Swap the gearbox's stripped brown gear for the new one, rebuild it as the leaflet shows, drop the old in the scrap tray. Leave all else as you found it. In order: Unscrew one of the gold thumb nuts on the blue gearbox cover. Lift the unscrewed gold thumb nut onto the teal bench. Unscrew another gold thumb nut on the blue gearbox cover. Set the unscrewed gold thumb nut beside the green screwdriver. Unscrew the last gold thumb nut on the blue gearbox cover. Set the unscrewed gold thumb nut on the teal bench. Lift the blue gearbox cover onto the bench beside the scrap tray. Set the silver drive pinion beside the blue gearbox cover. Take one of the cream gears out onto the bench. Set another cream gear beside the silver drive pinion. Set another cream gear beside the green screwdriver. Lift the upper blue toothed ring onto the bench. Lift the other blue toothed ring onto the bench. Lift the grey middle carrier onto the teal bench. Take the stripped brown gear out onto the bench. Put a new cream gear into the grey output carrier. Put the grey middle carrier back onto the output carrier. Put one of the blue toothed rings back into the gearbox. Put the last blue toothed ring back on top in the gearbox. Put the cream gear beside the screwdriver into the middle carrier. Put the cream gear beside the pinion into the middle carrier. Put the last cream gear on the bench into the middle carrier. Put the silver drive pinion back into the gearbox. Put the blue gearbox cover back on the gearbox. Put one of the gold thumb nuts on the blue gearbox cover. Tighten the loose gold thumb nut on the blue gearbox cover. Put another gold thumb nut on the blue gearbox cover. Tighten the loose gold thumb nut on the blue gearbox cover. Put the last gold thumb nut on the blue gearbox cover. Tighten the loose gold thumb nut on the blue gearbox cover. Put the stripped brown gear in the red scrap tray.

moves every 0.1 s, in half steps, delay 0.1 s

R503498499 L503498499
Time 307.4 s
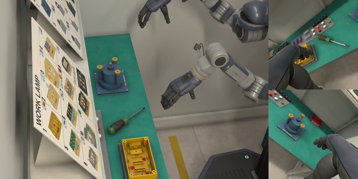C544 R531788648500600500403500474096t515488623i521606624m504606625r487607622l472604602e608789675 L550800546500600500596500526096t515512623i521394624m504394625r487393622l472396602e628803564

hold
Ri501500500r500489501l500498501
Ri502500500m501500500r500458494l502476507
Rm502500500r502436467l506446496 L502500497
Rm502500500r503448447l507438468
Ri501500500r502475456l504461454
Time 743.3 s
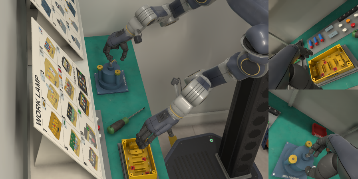C544 R490805610500600500400500499031t515524625i524570625m506570625r490541566l478539558e547792672 L526801501500600500596500527096t515512623i521394624m504394625r487393622l472396602e571795562

R499512538500466500500e553496535
R496514538500464500500e549492535
R496514538500464500500
R496512538500464500500
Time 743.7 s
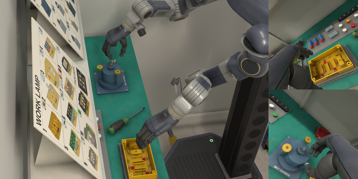C544 R489808619501600500404501473031t515524625i524570625m506569625r490541566l479539559e559791680 L526801501500600500596500527096t515512623i521394624m504394625r487393622l472396602e571794562

R499514538500464500500
R499516538499464502500
R497518537499464502500
R497520537500466500500
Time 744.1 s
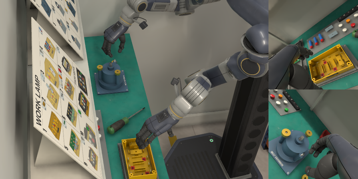C544 R488811627500600500415500448031t515524625i524570625m506569625r490541566l479539559e567788686 L526801501500600500596500527096t515512623i521394624m504394625r487393622l472396602e571794562

R498524532500466500500
R499530531500464500500e504484515
R498538528500464500500
R499544523500468500500
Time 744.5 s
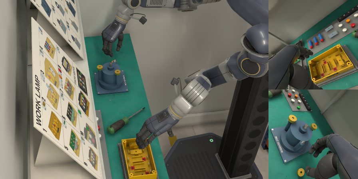C544 R487817635500600500431500427031t515524625i524570625m506569625r490541566l479539559e569785689 L526801501500600500596500527096t515512623i521394624m504394625r487393622l472396602e571794562

R500544514499474502500
R501536506502482501500
R502522501502490501500
R503508499
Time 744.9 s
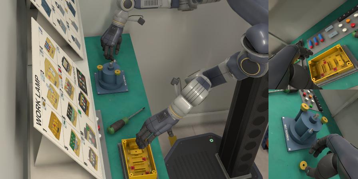C544 R486826639500600500447500415031t515524625i524570625m506569625r490541566l479539559e569785689 L526801501500600500596500527096t515512623i521394624m504394625r487393622l472396602e571794562

hold
R503498499500500500500
hold
hold
R503520502
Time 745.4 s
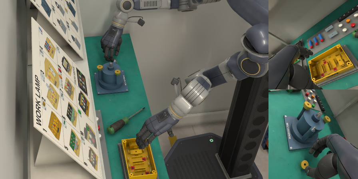C544 R486828639500600500449500414031t515524625i524570625m506569625r490541566l479539559e569786689 L526801501500600500596500527096t515512623i521394624m504394625r487393622l472396602e571794562

R507542504
R507542504e509510494
R504530501
R503516499
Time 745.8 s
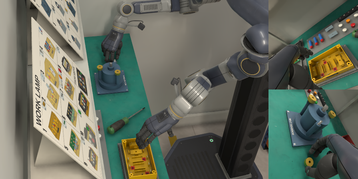C544 R487834639500600500448500414031t515524625i524570625m506569625r490541566l479539559e571788687 L526801501500600500596500527096t515512623i521394624m504394625r487393622l472396602e571795562

hold
hold
hold
Re501510488
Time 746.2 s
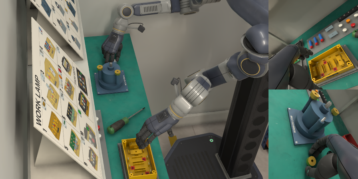C544 R487837639500600500448500414031t515524625i524570625m506569625r490541566l479539559e571788687 L526801501500600500596500527096t515512623i521394624m504394625r487393622l472396602e571795562

Re502530468
R501498498e503542452
Re502544446
Re499540447
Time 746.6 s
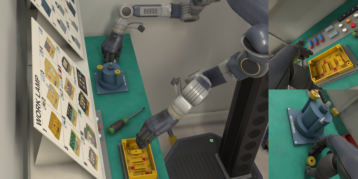C544 R487836640500600500448500414031t515524625i524570625m506569625r490541566l479539559e572794681 L526801501500600500596500527096t515512623i521394624m504394625r487393622l472396602e571795562

Re497534447
Re496528452
hold
hold
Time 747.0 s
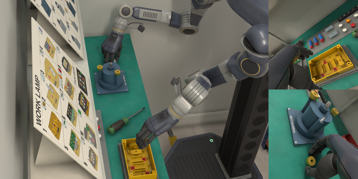C544 R487836640500600500448500414031t515524625i524570625m506569625r490541566l479539559e572802669 L526801501500600500596500527096t515512623i521394624m504394625r487393622l472396602e571795562

R503498499
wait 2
Rt500506500i500495500m500495500
hold
Ri500495500m500495500
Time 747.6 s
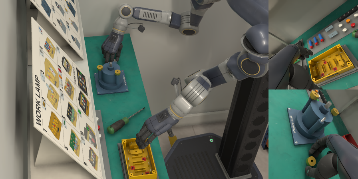C544 R487837639500600500448500414029t515525625i524569625m506569625r490541566l479539559e572802669 L526801501500600500596500527096t515512623i521394624m504394625r487393622l472396602e571795562

Rt500505500i500495500m500495500
Rt501500500i500495500m500495500
Ri500495500m500500499
Rt500503499i500499500m500498499
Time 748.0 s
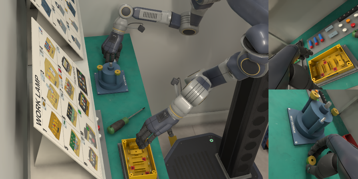C544 R487836639500600500448500414019t515529625i524563626m506564626r490541566l479539559e572802669 L526801501500600500596500527096t515512623i521394624m504394625r487393622l472396602e571795562

Rt500510498i499499499m500497499r500500499
Rt500513497i499497499m500494499r500500497l500500497
hold
R501496498t501510497m500494497r500500497
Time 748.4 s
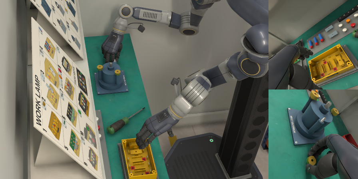C544 R487836640500600500448500414017t515530625i524562625m506563626r490541565l479539559e572802669 L526801501500600500596500527096t515512623i521394624m504394625r487393622l472396602e571795562

R501490498i499496498r500500497l501501498
R503482499500498500500r500500497l501501498
R504476498500492500500r500500497l501501498
R502468494500486500500m500494498r500500497l500500498
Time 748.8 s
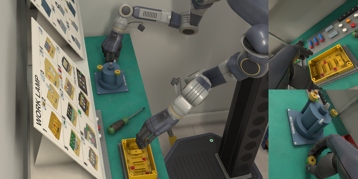C544 R487835640500600500449500414017t515530624i523562625m506563625r490541561l479540555e571802669 L526801501500600500596500527096t515512623i521394624m504394625r487393622l472396602e571795562

R501460488500476500500
R503454485500466500500r500501497l500500498
R503456481500462500500
R503458478500462500500
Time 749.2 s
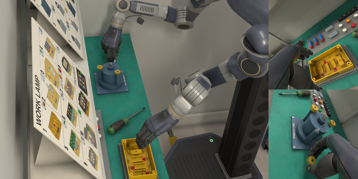C544 R487828638500600500461500408017t515530624i523562625m506563625r490540559l479540553e565797675 L526801501500600500596500527096t515512623i521394624m504394625r487393622l472396602e571795562

R503460478500462500500t500510498r499501499l500501499
R504462479500464500500
R504464479500464500500
R503464478500462500500i500497500r500501499
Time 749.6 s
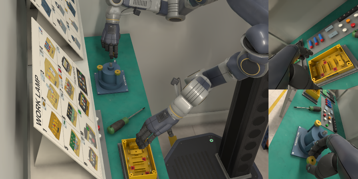C544 R487818633500600500493500400017t515530625i523562625m506563625r490542557l479541552e555791679 L526801501500600500596500527096t515512623i521394624m504394625r487393622l472396602e571795562

R503464478500462500500
R503466478500462500500
R503466478500462500500
R504468476498462499500e455456506
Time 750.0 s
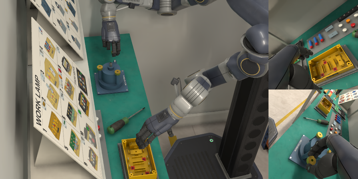C544 R488812629500600500518500402017t515531625i524562626m507563626r490543556l478541551e545784679 L526801501500600500596500527096t515512623i521394624m504394625r487393622l472396602e571795562

R504474479498464499500e457448510
R503478481500464500500e458448508
R503486481500462500500m499493497e458446506
R503494481500462500500e460448500
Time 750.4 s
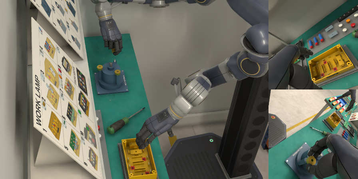C544 R488805624500600500548500412017t515531625i524562626m507563626r490543556l478541551e535774681 L526801501500600500596500527096t515512623i521394624m504394625r487393622l472396602e571795562

R504508483500464500500t501511497i499496499e466466490
R504520486500466500500t501509498e471474486
R503526492500474500500e479480488
R502524497499484502500i500497499e488490492
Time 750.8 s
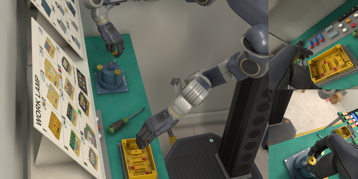C544 R488807620500600500571500429017t515530625i524562626m506563625r490543556l478541551e528766679 L526801501500600500596500527096t515512623i521394624m504394625r487393622l472396602e571795562

R503514499t500510497
R503504499500498500500
hold
hold
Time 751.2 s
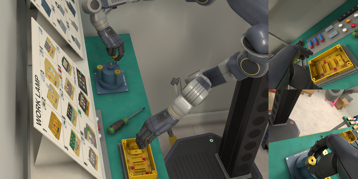C544 R488810620500600500576500435017t515530625i524561625m506563625r490543556l478541551e527765679 L526801501500600500596500527096t515512623i521394624m504394625r487393622l472396602e571794562

R503502499
R502506501
R502510501
R503514499
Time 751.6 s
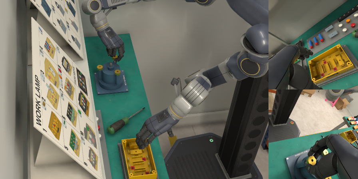C544 R488811620500600500576500435017t515530625i524561625m506563625r490543556l478541551e527765678 L526801501500600500596500527096t515512623i521394624m504394625r487393622l472396602e571794562

R504514498
R502510497
hold
Rt500511497i499497499
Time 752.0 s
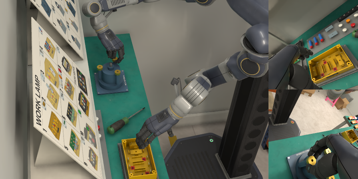C544 R488814620500600500576500435017t515530625i524561625m506563625r490543556l478541551e527766678 L526801501500600500596500527096t515512623i521394624m504394625r487393622l472396602e571794562

Rt500513497i499496499m500493498
Rt500514496m500493497
Rt500511497m500494498
R501502498500502500500t500503499i500499499m500498499
Rt500499500i500499500m499500500
R502500497500506500500t500501500i500499500m500499500
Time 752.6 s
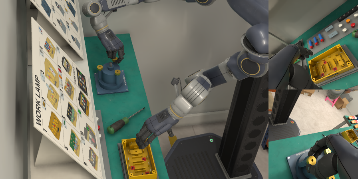C544 R488814620500600500575500434017t515530625i524561625m506563625r490543556l478541551e527766678 L526801501500600500596500527096t515512623i521394624m504394625r487393622l472396602e571794562

R502500497502514501500t500501500i500499500m500499500
R503498499502544501500
R503498499500576500500e558528539
R503498499499596502500
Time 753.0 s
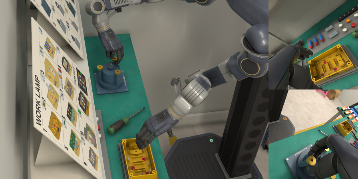C544 R488815620500600501564500423019t515528625i524561625m506563625r490543556l478541551e531769680 L526801500500600500596500527096t515512623i521394624m504394625r487393622l472396602e571794562

R501498498499606502500t500503499e588540537
R501498498500610500500i499499500
R501496498500602500500m500498499
R501496496499564502500t501503500
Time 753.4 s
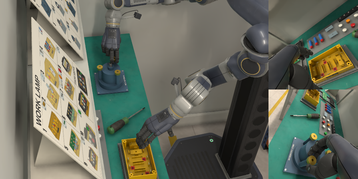C544 R488814620500600500482500402019t514529624i524562626m506563626r490543556l478541551e549777689 L526801501500600500596500527096t515512623i521394624m504394625r487393622l472396602e571794562

Ri499498499
R501498498m500498499
R501498498500500500500
Rt501505499i500497499
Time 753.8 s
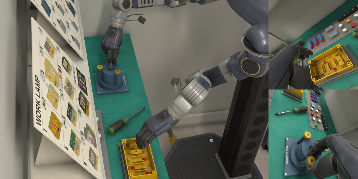C544 R488814620500600500464500407019t515528625i523562625m506562625r490543556l478541551e555780689 L526801501500600500596500527096t515512623i521394624m504394625r487393622l472396602e571794562

hold
Rt501501499i500501500m500504500
Rt501498499i499506500m500508500r500500503l500499502
Rt501497498i499508499m500508500r500499504l500498505
Ri500506500m500504501r500497504
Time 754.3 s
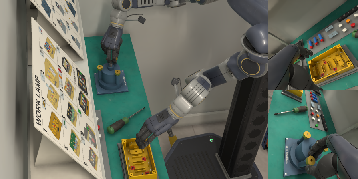C544 R488814620500600500464500407022t515528625i524564625m506565625r490542557l478541552e555780689 L526801501500600500596500527096t515512623i521394624m504394625r487393622l472396602e571794562

Rt500498500r500498505
Rm501500501r500500504l501500502
R507498500r500500504
R523498501i500499500l500500502
